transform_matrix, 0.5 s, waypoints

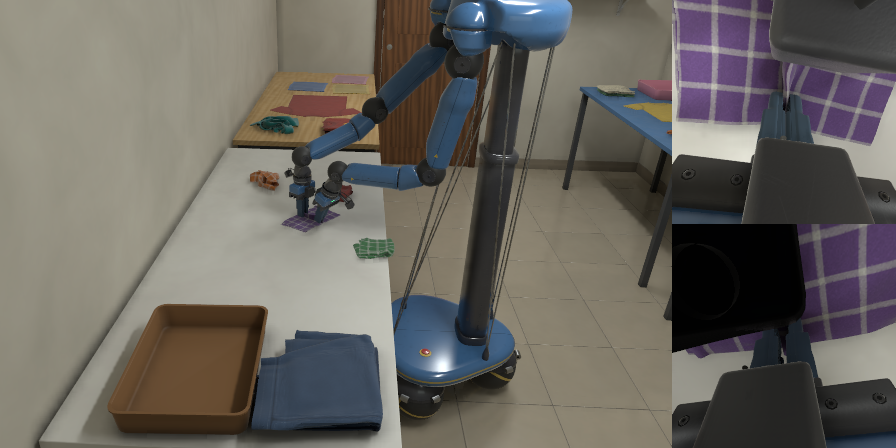R 583 18 14, 0 0 -100, 60 80 0, 10. L 517 68 18, 31 -23 -92, -60 -80 0, 5. Base. Camera 393 1942 950, 3 -89 -45, -100 -4 2
right matrix: -0.797 0.604 -0.001 0.583 0.604 0.797 -0.002 0.018 0.000 -0.002 -1.000 0.014; gripper: 0.010
left matrix: 0.738 -0.601 0.307 0.517 -0.557 -0.799 -0.226 0.068 0.381 -0.004 -0.925 0.018; gripper: 0.005
base: 0.000 0.000 0.000

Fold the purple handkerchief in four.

right matrix: -0.797 0.603 -0.003 0.579 0.604 0.797 -0.002 0.013 0.001 -0.003 -1.000 0.019; gripper: 0.027
left matrix: 0.739 -0.601 0.304 0.517 -0.557 -0.799 -0.226 0.069 0.379 -0.002 -0.925 0.016; gripper: 0.006
